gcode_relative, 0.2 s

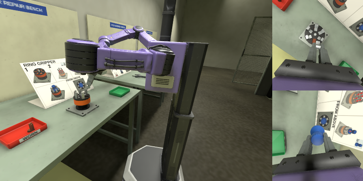R 558 -146 208, 41 9 -91, 91 3 41, 37. L 466 103 175, 40 5 -92, 21 -98 4, 13. Base. Camera 93 775 432, 12 -92 -38, -99 -15 6

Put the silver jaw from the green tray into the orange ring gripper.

T1 G91 G1 X0.0 Y0.0 Z0.0 A0.0 B0.0 C0.0 S27.2
T2 G91 G1 X0.8 Y1.7 Z-0.1 A0.0 B0.1 C0.2 S0.4
